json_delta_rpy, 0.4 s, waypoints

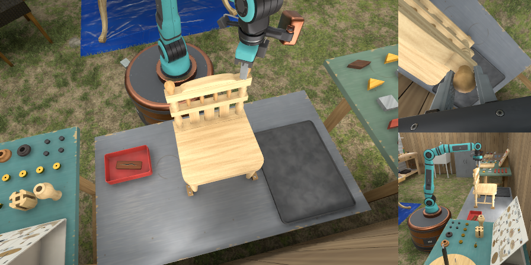R 476 -501 431, 0 0 -100, 20 98 0, 29. Base. Camera 460 -1000 970, -13 45 -88, 98 18 -6

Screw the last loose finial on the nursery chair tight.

{"arm": {"position": {"x": -0.7, "y": -0.1, "z": -0.6}, "rotation": {"roll": 0.0, "pitch": 0.1, "yaw": -58.4}, "grip": 0.00}, "base": {"forward": 0.0, "left": 0.1, "turn_left": 0.0}}
